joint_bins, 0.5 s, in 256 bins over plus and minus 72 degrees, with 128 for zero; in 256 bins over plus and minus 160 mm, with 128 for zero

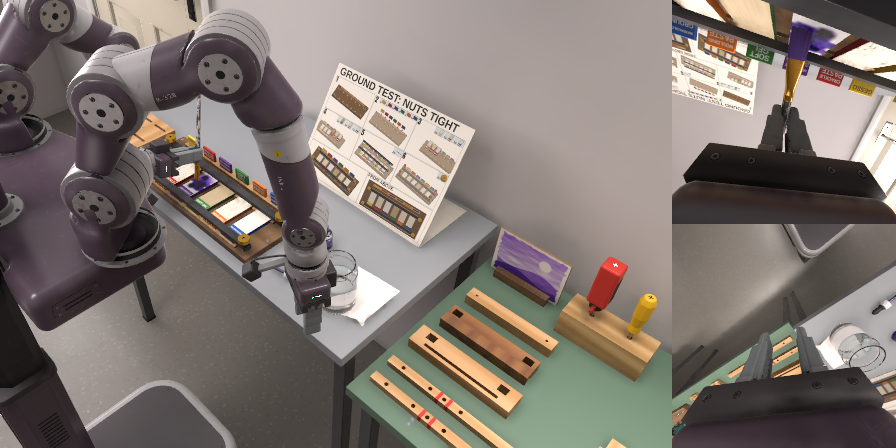R joints 51 16 40 112 1 12 -26, 243 -411 1002, 0 0 -100, 42 91 0, 36. L joints 3 48 76 79 -6 -99 4, 431 184 943, 97 -5 -24, 2 99 -11, 11. Torso joints 849. Base. Camera -209 -896 1828, 54 50 -68, 70 -72 2

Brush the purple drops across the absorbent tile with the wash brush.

128 128 128 128 128 128 128 96 140 128 128 128 116 129 123 0 128 128 128 128
